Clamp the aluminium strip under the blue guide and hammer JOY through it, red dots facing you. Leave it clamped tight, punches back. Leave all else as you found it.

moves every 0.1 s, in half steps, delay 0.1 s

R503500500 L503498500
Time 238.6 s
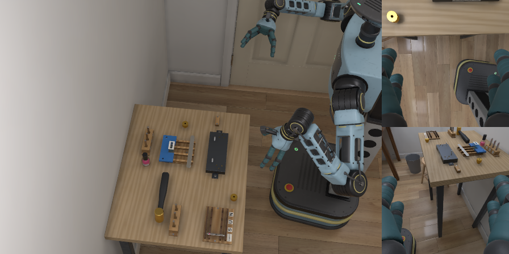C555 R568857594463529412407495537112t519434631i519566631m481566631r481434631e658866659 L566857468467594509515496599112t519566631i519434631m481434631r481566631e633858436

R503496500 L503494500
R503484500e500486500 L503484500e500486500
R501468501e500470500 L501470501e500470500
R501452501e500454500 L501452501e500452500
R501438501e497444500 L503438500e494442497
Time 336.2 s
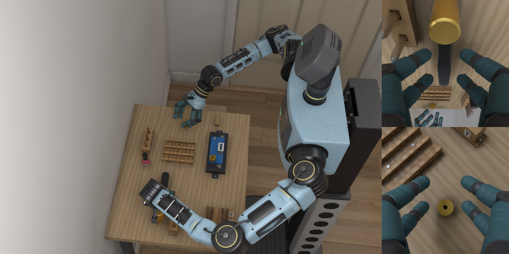C555 R489889522449576460438500579036t519474631i519526631m481530631r481470631e584828576 L469882433504594535400501509032t519524631i519476631m481476631r481524631e525811366

R502528499
hold
hold
hold
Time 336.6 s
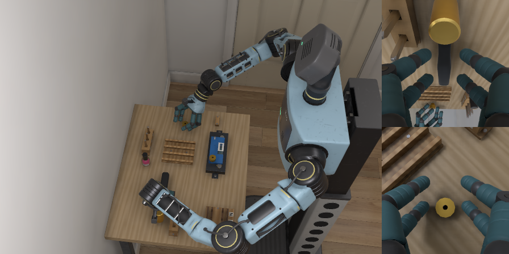C555 R489892522449576460438500579036t519474631i519526631m481530631r481470631e584830575 L469882433504594535400501509032t519524631i519476631m481476631r481524631e525811366

hold
Rm500491501r500508501
Rm500484497r500516497
Rm500484496r500516496
Rm500485495r500515495
Rm500485494r500515494
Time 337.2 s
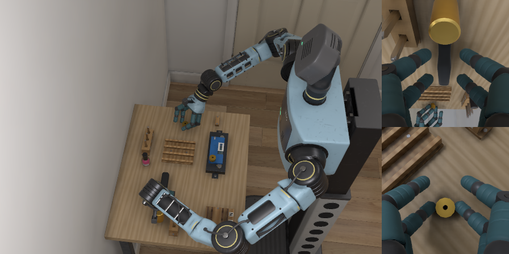C555 R489892522449576460438500579036t519474631i519526631m481519630r481481629e584830575 L469882433504594535400501509032t519524631i519476631m481476631r481524631e525811366

hold
hold
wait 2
R502486499
R504474499502496499500
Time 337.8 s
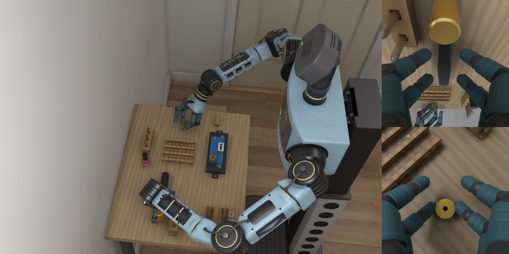C555 R489892522449576460438500579036t519474631i519526631m481518630r481482629e584830575 L469882433504594535400501509032t519524631i519476631m481476631r481524631e525811366

R512460492505484496500
R525452485509468495500
R547446468511448493500
R566444455510434491500
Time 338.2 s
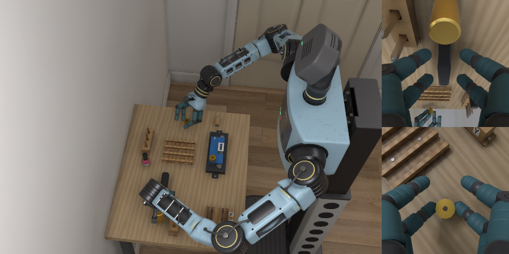C555 R492885520457579457428498569036t519474631i519526631m481518630r481482629e583825578 L469882433504594535400501509032t519524631i519476631m481476631r481524631e525811366

R584448444506426492500
R591454440502422493500
R595464439499420496500
R593476439493420498500
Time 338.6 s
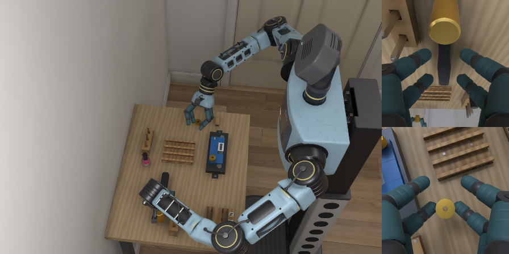C555 R507877510481582446406499533036t519474631i519526631m481518630r481482629e581820581 L469882433504594535400501509032t519524631i519476631m481476631r481524631e525811366

R582490444489426499500
R570506452485432500500
R549516466487448499500
R530522479490464501500
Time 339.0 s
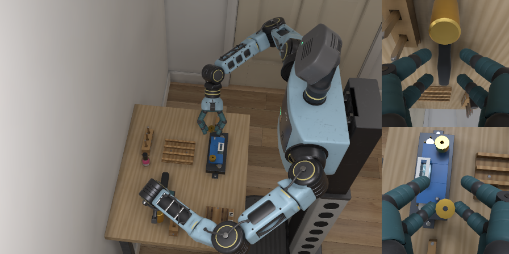C555 R520878502505578437400500492036t519474631i519526631m481518630r481482629e580823579 L469882433504594535400501509032t519524631i519476631m481476631r481524631e525811366

R514516490494480500500
R507508496
hold
hold
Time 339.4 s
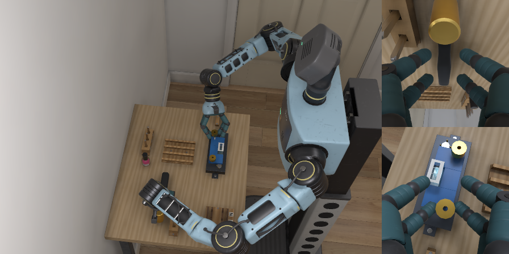C555 R521879501509576436401500486036t519474631i519526631m481518630r481482629e579825578 L469882433504594535400501509032t519524631i519476631m481476631r481524631e525811366

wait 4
R500500500
hold
hold
hold
R505504496
R506510492
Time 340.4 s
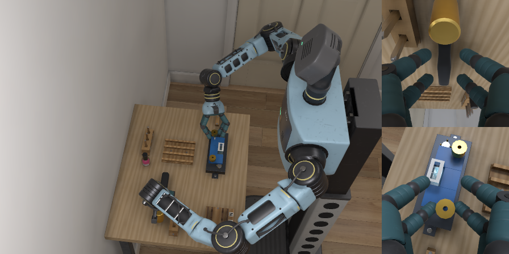C555 R521880501509576436401500486036t519474631i519526631m481518630r481482629e579825578 L469882433504594535400501509032t519524631i519476631m481476631r481524631e525811366

R506516492
R503520495
R501518498500502500500
R502514499500506500500
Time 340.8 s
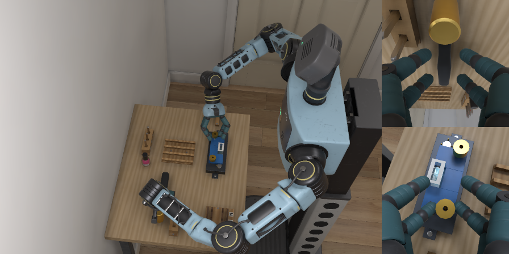C555 R521882500509576436401500486036t519474631i519526631m481518630r481482629e579826577 L469882433504594535400501509032t519524631i519476631m481476631r481524631e525811366

R502508499501514502500
R500502500501522502500
R500500500501532502500
R498500501500540500500
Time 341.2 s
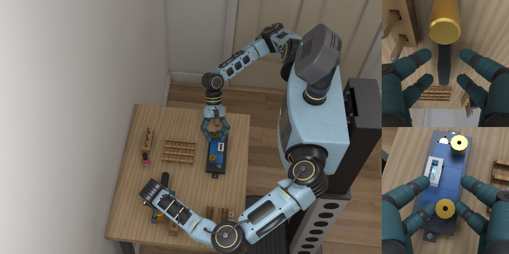C555 R521884500504577436400500494036t519474631i519526631m481518630r481482629e581825578 L469882433504594535400501509032t519524631i519476631m481476631r481524631e525811366

R498502501500546500500
R498500501500546500500
R500500500500544500500
R500500500500540500500
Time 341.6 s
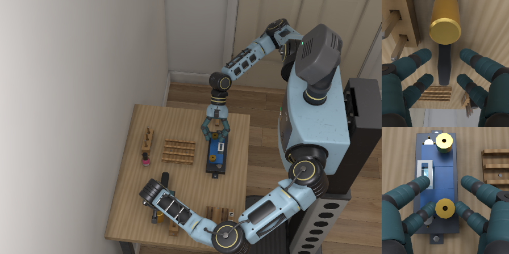C555 R520884500488577437402500519036t519474631i519526631m481518629r481481629e586822580 L469882433504594535400501509032t519524631i519476631m481476631r481524631e525811367

R500500500500532500500
R500500500498522501500
hold
hold
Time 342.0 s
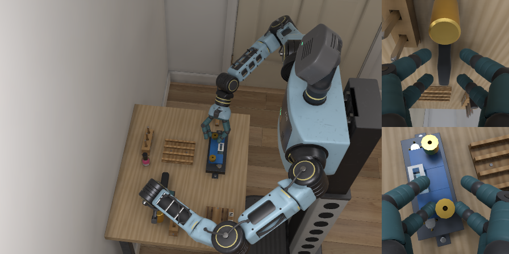C555 R520884500477577440407500536036t519474631i519526631m481518629r481482629e588820581 L469882433504594535400501509032t519524631i519476631m481476631r481524631e525811367

hold
hold
Rt500502500i500498500m500506502r500494502
Rm500508502r500493503
R502494499m500508502r500493503
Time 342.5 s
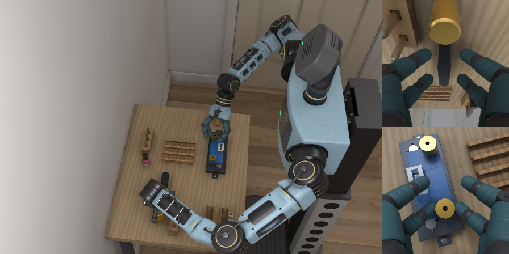C555 R520884500476576440407500537034t519475631i519525631m481520630r481479630e589820581 L469882433504594535400501509032t519524631i519476631m481476631r481524631e525811367

R502482499502500499500m500504501r500496501
R502478499510500497500m500501500r500499500
R504482499519500493500m500499499r500501499
R504492501530500488500
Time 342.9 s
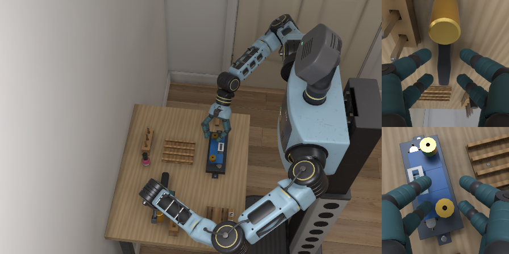C555 R520882500477578442407500537032t519476631i519524631m481525631r481475631e588820581 L469882433504594535400501509032t519524631i519476631m481476631r481524631e525811367

R503498503538500486500m500499500r500501500
R503500503543500484500
R501502504547500483500
R503502503547500483500
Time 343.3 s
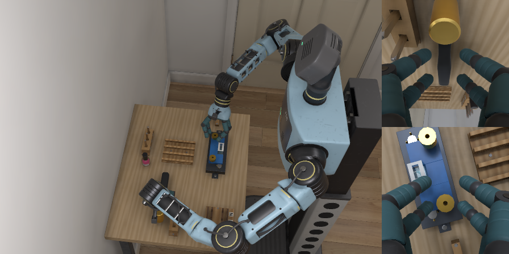C555 R520882501484590460407500537032t519476631i519524631m481524631r481476631e582827577 L469882433504594535400501509032t519524631i519476631m481476631r481524631e525811367

R503502503547500481500
R503502503545500482500
R503502503543500482500
R502502501536500486500
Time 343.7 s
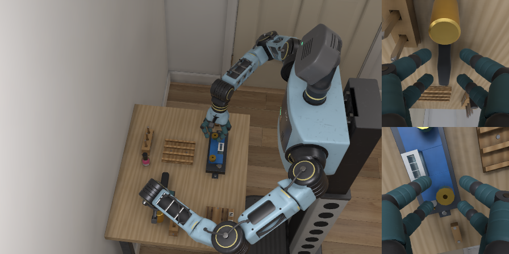C555 R520882503494599484407500537032t519476631i519524631m481524631r481476631e572834569 L469882433504594535400501509032t519524631i519476631m481476631r481524631e525811366

R504502501526500491500
R504500501517500493500
hold
hold
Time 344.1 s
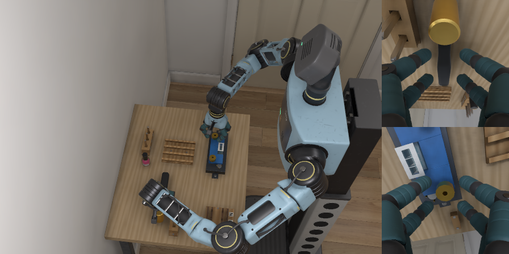C555 R521883503500600499407500537032t519476631i519524631m481524631r481476631e567836564 L469882432504594535400501509032t519524631i519476631m481476631r481524631e525811366

hold
hold
R500500500500456500500t500505500i500490500m500495500r500505500
R502500499500414500500
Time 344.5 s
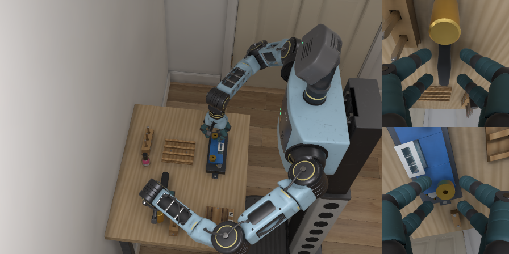C555 R521883503500600500406500533029t519477631i519522631m481523631r481477631e566836564 L469882432504594535400501509032t519524631i519476631m481476631r481524631e525811366

R502500499500378500500t500505500i500495500m500495500r500505500
R502500499500368500500t500505500i500497500m500495500r500505500
R501500502500364500500t500501500i500499500m500499500r500501500
R502498501500364500500t500507498i500488496m500489496r500512496
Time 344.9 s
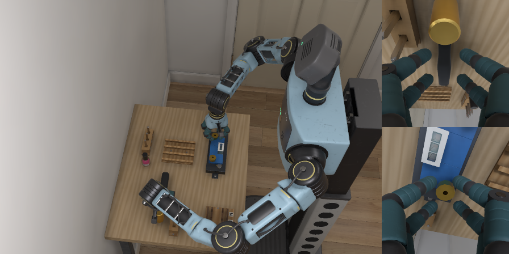C555 R521883503500600500407500462016t519483631i519516631m481518631r481482631e563832567 L469882433504594535400501509032t519524631i519476631m481476631r481524631e525811366

R502498501500364500500t500502500i500499500m500497500r500503500
R502498499498364501500t500507497i500490496m500489496r500511496
R500500500500364500500t500498501i500503501m500502501r500498501
R500500500500364500500t500498501i500504501
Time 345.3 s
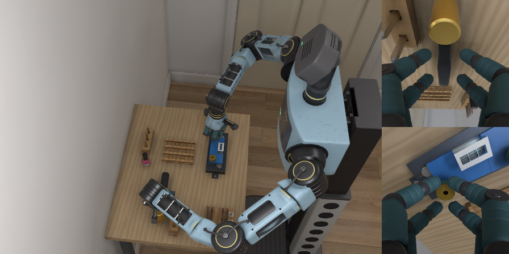C555 R521883503500600500461500408004t519488629i519509629m481510629r481490629e560827570 L469882433504594535400501509032t519524631i519476631m481476631r481524631e525811366

R502498499500364500500i500506502m500505502r500495502
R502498499500364500500
R502498501499364498500
R502500499500364500500
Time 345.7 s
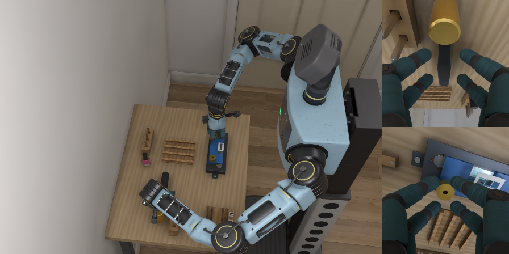C555 R521883503500600500537500407012t519485631i519514631m481514631r481486631e557823571 L469882433504594535400501509032t519524631i519476631m481476631r481524631e525811366

R502500499500364500500
R502500499500364500500
R502498499500364500500e480474503
R502498501500364500500
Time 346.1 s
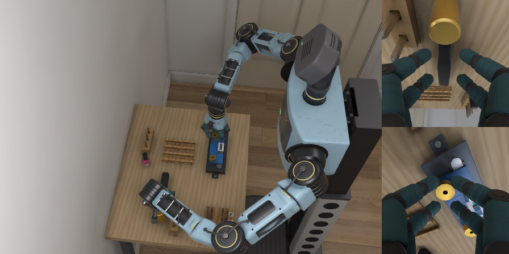C555 R521883503500600500592500460013t519485631i519514631m481515631r481486631e554820572 L469882433504594535400501509032t519524631i519476631m481476631r481524631e525811366

R502498501500364500500
R502498501500364500500
R502500499500364500500
R502500499500370500500
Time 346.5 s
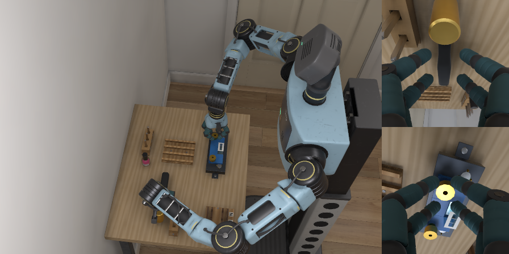C555 R521883503500600500593500536013t519485631i519514631m481515631r481486631e552816572 L469882433504594535400501509032t519524631i519476631m481476631r481524631e525811366

R502508499500406500500
R502516499
R502520499500482500500
R502518501
